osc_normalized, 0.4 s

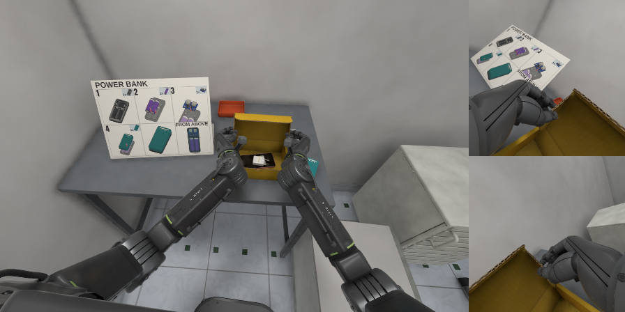R 639 -117 1018, 84 44 -31, 47 -88 1, 1, tips 15 34 104, 20 48 106, 3 46 104, -9 36 47, -19 35 42. L 632 74 1016, 87 -37 -31, -39 -92 0, 0, tips 17 -33 105, 24 -46 106, 6 -45 105, -8 -36 47, -18 -35 43. Base. Head 7 50. Camera 130 9 1501, 63 8 -77, 12 -99 0

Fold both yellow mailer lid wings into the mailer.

[-0.154, -0.003, -0.107, 0.003, -0.001, -0.008, 1.00, -0.008, -0.004, -0.001, 0.000, 0.000, 0.000, 0.000, 0.000, 0.000, 0.000, 0.000, 0.000, 0.000, 0.000, 0.000, -0.159, -0.006, -0.109, 0.001, -0.006, 0.003, 1.00, -0.010, 0.001, -0.004, 0.000, 0.000, 0.000, -0.004, 0.010, -0.005, 0.000, 0.000, 0.000, 0.000, 0.000, 0.000, 0.000, 0.000, 0.000, 0.000, 0.000]
